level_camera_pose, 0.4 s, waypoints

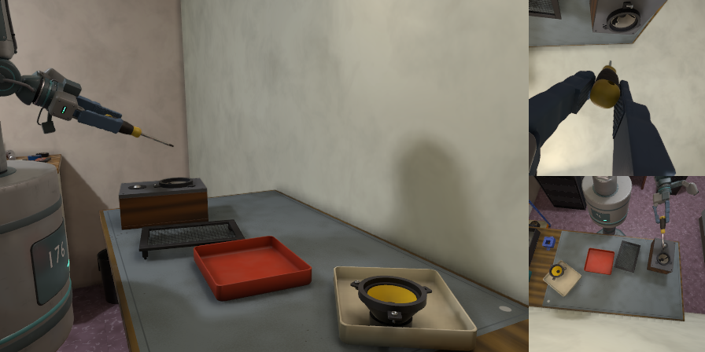R -364 54 1020, 73 40 56, -43 -36 83, 30. Base. Camera 1140, 0 19 98, 100 2 0
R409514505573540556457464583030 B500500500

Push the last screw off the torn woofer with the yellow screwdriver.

R412501517535563570454447571000
